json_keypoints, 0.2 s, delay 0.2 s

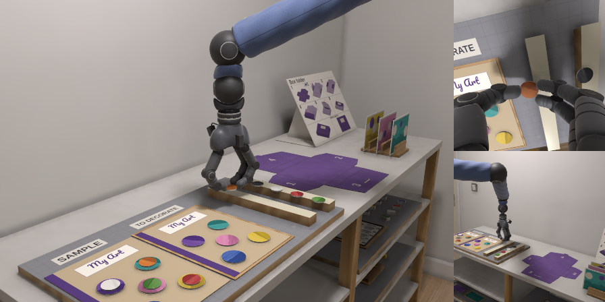R 575 -801 70, -2 -2 -100, -78 -63 3, 24, tips 0 -26 159, 15 21 161, -15 22 160. Base. Camera 544 316 495, 4 -96 -28, -100 -4 0
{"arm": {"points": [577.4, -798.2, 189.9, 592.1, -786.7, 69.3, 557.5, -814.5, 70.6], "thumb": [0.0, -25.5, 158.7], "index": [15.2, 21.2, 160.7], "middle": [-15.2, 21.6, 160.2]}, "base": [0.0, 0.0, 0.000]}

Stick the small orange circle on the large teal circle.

{"arm": {"points": [592.7, -707.5, 181.4, 601.4, -699.7, 61.0, 578.2, -718.4, 61.8], "thumb": [0.0, -21.6, 156.8], "index": [15.2, 17.9, 159.1], "middle": [-15.2, 18.6, 159.1]}}
